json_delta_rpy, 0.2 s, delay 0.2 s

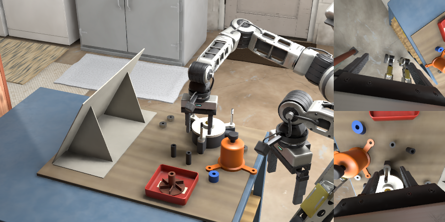R 472 -240 107, 0 0 -100, 88 -47 0, 58. L 434 212 233, 0 0 -100, 0 -100 0, 110. Base. Camera 949 946 963, -25 -81 -52, -95 30 -1

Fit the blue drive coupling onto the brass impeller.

{"right": {"position": {"x": 0.2, "y": 46.3, "z": -8.1}, "rotation": {"roll": -0.1, "pitch": 0.4, "yaw": -6.2}}}
